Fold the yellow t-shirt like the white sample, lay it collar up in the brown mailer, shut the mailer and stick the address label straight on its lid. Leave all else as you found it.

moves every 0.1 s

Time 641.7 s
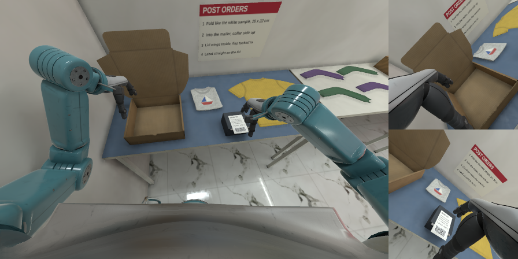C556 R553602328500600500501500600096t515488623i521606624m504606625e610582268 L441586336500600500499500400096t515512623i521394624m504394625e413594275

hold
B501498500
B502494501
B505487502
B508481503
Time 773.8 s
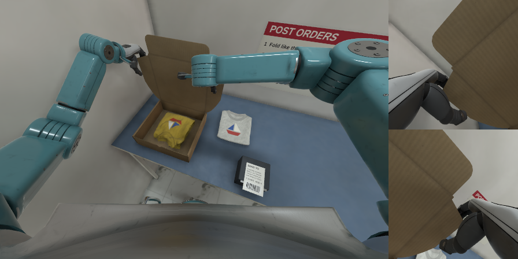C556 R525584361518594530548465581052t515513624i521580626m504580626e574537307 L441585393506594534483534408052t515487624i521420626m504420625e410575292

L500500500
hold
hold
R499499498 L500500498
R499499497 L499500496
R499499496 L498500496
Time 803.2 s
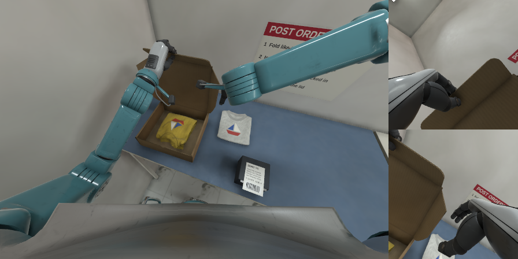C556 R530582345494595530542475587061t515509624i521585625m504585625e587512299 L481560370528539588488592463000t515459624i523447626m504446625e425601271

Le530512489
Le530510489
Le531507490
R500500501 Le531506490
Le531504491
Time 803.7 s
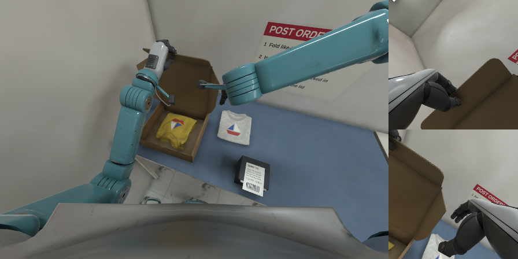C556 R530582345494595530542475587061t515509624i521585625m504585625e587512299 L481560370528539588488592463000t515459624i523447626m504446625e440606266

L500508500501500500500
L499512497505500499500
L498514495508500498500
L498516495509500497500t503477490i496521490
L499516496509501497500
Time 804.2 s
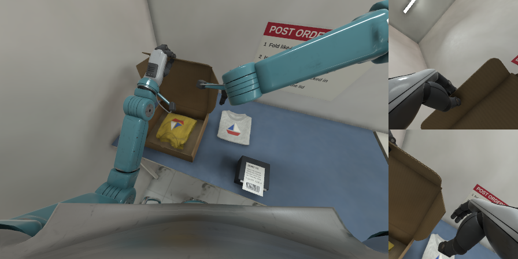C556 R530582345494595530542475587061t515509624i521585625m504585625e587512299 L480563368529528592491596474000t515459624i523447626m504446625e442609259

L499516498509501497500
L500516499508501497500
L500516500507500497500
L500516501507500497500
L500515501507500498500
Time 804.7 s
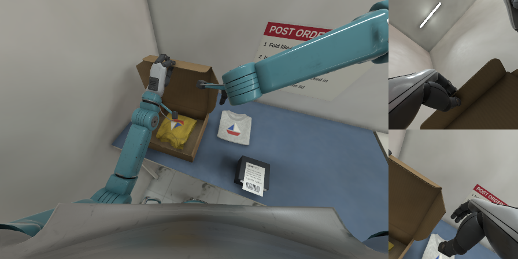C556 R530582345494595530542475587061t515509624i521585625m504585625e587512299 L479567366531510595497599490000t515459624i522447626m504446625e440610255

L500515501507500498500
L500515501507500498500
L501515502506500498500
L501514503505500498500
L501514503505500498500e498498506
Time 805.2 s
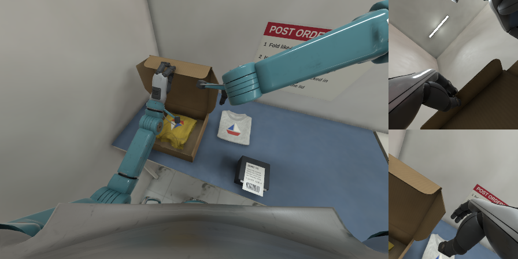C556 R530582345494595530542475587061t515509624i521585625m504585625e587512299 L479572366531495595501600504000t516460625i522448626m504447624e440610256

L501514503505500498500
L501513504504500498500
L502513504504500499500t503475489
L502513504504500499500
L502513505503500499500
